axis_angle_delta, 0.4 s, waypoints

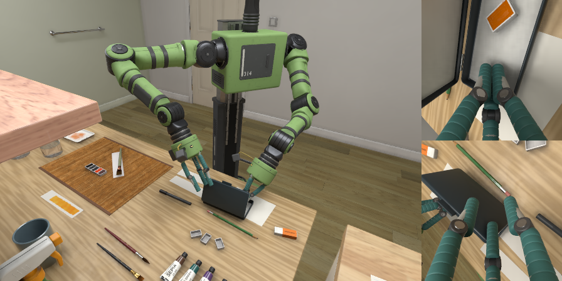R 448 -357 850, 54 24 -81, 22 -97 -15, 34. L 490 -245 769, 14 -64 -76, -93 18 -33, 2. Camera 964 -551 1322, -80 33 -51, 38 92 1

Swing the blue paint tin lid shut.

right position: -0.9 1.8 -0.2; rotation: 0.88 0.46 0.07 0.3
left position: 0.0 0.2 -0.7; rotation: 0.85 0.51 0.13 0.8; gripper: 0.0
